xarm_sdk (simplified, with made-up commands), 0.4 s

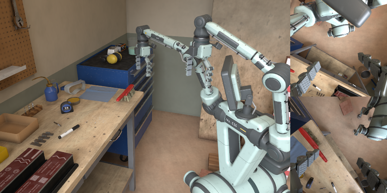R 361 -516 394, 0 0 -100, 0 100 0, 116. L 327 -66 505, 0 0 -100, 0 100 0, 116. Camera 979 731 926, -40 -80 -44, -89 45 0
right.set_servo_cartesian([361.3, -515.8, 393.6, -180.0, 0.0, -180.0])
right.set_gripper_position(850)
left.set_servo_cartesian([326.8, -66.3, 505.4, -180.0, 0.0, -180.0])
left.set_gripper_position(850)

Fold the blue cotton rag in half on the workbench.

right.set_servo_cartesian([371.3, -524.1, 396.4, -179.0, 0.6, -178.0])
right.set_gripper_position(557)
left.set_servo_cartesian([326.7, -66.0, 505.9, -180.0, 0.0, -180.0])
